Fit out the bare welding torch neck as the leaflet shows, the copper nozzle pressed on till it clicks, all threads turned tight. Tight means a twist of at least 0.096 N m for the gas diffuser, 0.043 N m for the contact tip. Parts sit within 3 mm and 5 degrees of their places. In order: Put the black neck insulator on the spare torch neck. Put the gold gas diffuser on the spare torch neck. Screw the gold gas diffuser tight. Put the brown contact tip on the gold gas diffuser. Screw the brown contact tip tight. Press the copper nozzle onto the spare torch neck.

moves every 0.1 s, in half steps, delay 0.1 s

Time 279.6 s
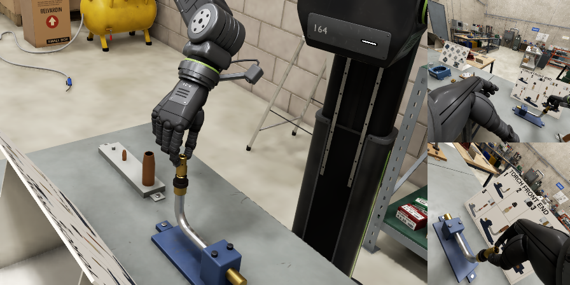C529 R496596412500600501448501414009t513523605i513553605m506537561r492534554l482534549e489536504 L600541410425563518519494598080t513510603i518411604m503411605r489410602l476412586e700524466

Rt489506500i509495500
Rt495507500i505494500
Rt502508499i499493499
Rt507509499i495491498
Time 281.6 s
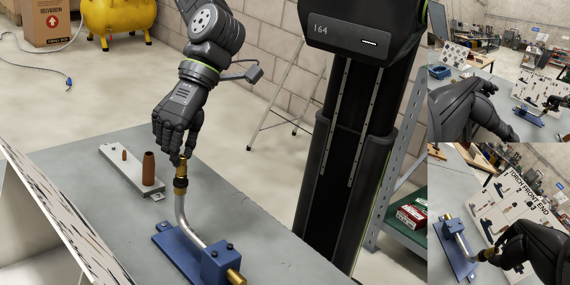C529 R496596412500600501448501414009t512523605i514553605m506537561r492534554l482534549e489536504 L600541410425563518519494598080t513510603i518411604m503411605r489410602l476412586e700524466

R499500504t492506500i507494500
Rt499507499i501493499
Rt505508499i497491498
Rt508509499i495491498
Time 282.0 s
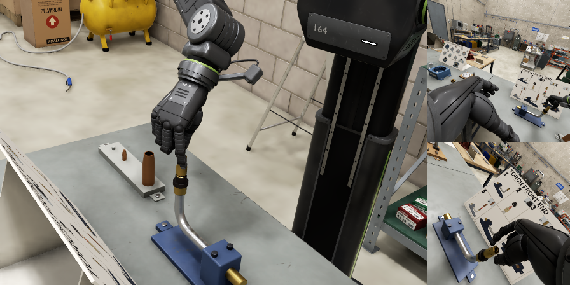C529 R496597412500600501448501414000t503530604i523546605m506537561r492534554l482534549e489536504 L599541410425563518519494598080t513510603i518411604m503411605r489410602l476412586e700524466

Rt508505500i496494499
Ri496495498
Rt508505499
Ri497494497
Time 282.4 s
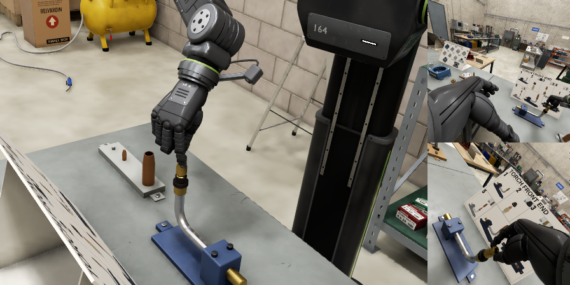C529 R495596412500600501448501414000t505531605i520546606m506537561r492534554l482534549e489536504 L599540410425563518519494598080t513510603i518411604m503411605r489410602l476412586e700524466

Rt508506498i496494497
Rt509506498
Rt509507497i497493497
Rt508508497i498493497
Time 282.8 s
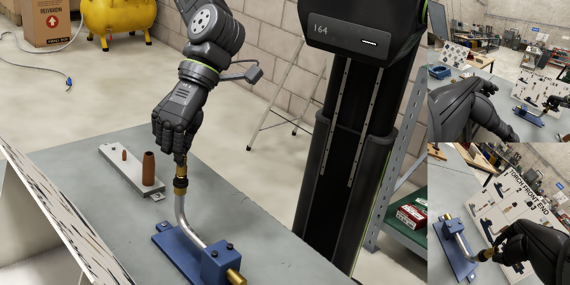C529 R496597412500600501448501414001t507529605i516548605m506537561r492534554l482534549e489536504 L600541410425563518519494598080t513510603i518411604m503411605r489410602l476412586e700524466

Rt507509497
Rt504499500i499502500
Rt503496500i499505500
Rt502495500i499505500
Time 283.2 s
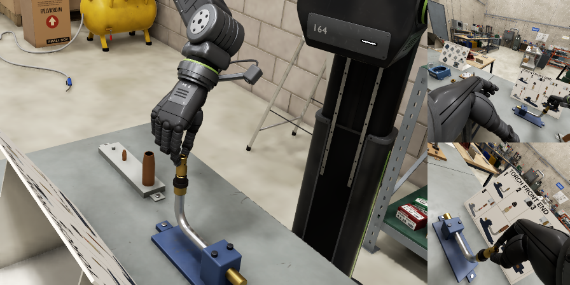C529 R495597412500600501448501414004t511526604i513550605m506537561r492534554l482534549e489536504 L599540410425563518519494598080t513510603i518411604m503411605r489410602l476412586e700524466

Rt498497500i502503500
Rt493500500i507500500
Rt489504500i510497500
Rt490506500i509495500
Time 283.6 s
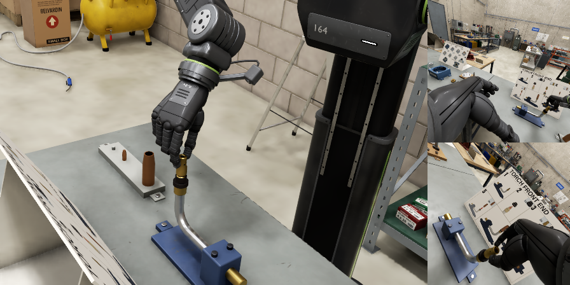C529 R496597412500600501448501414009t508523605i518553605m506537561r492534554l482534549e489536504 L600541410425563518519494598080t513510603i518411604m503411605r489410602l476412586e700524466

Rt496507500i504494500
Rt503508500i498492499
Rt508509499i495490498
Rt509506500i496493498
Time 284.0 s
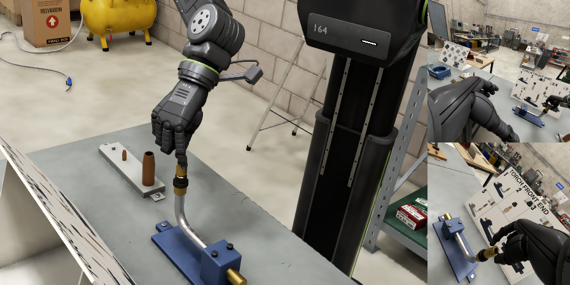C529 R496597412500600501448501414000t503531605i522546605m506537561r492534554l482534549e489536504 L599541410425563518519494598080t513510603i518411604m503411605r489410602l476412586e700524466

Rt508504499
Ri497494497
Rt507504498i496494497
Rt508505498i496494497
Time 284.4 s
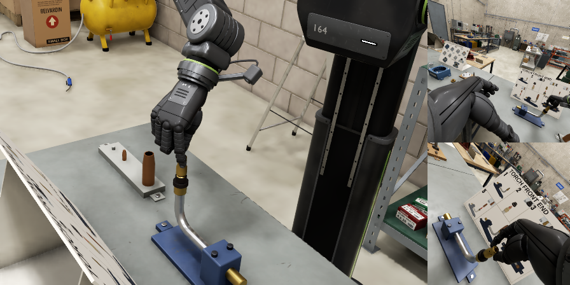C529 R495597412500600501448501414000t505531604i521546605m506537561r492534554l482534549e489536504 L599541410425563518519494598080t513510603i518411604m503411605r489410602l476412586e700524466

Rt509505498i496494497
Ri496494497
Rt509507498i497493497
Rt508508498
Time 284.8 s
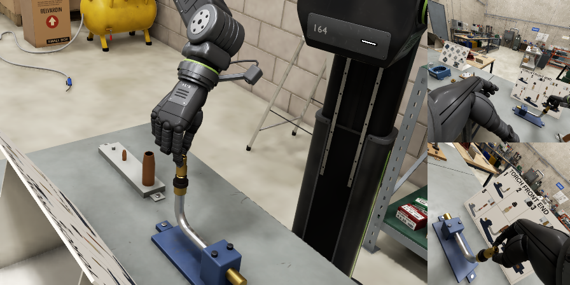C529 R495597412500600501448501414001t508529604i515548605m506537561r492534554l482534549e489536504 L599540410425563518519494598080t513510603i518411604m503411605r489410602l476412586e700524466

Rt505499500i499501500
Rt504496500i499504500
Rt504495500i499505500
Rt501496500i501504500
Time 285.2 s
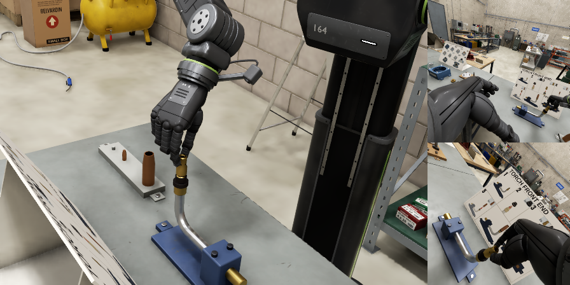C529 R495597412500600501448501414005t511526605i513550605m506537561r492534554l482534549e489536504 L599540410425563518519494598080t513510603i518411604m503411605r489410602l476412586e700524466

Rt494499500i505502500
Rt490502500i509498500
Rt489505500i510495500
Rt494507500i506494500
